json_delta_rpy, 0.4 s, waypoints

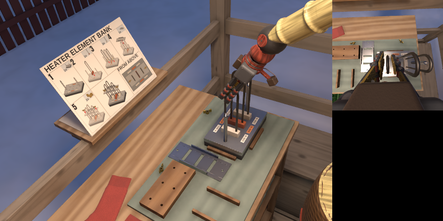R 502 -221 251, 46 -12 -88, -22 -98 1, 23. Camera 321 606 936, 35 -67 -66, -92 -37 -12

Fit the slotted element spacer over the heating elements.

{"arm": {"position": {"x": 0.1, "y": 0.2, "z": -1.3}, "rotation": {"roll": 0.1, "pitch": 0.1, "yaw": 0.0}, "grip": 0.26}}
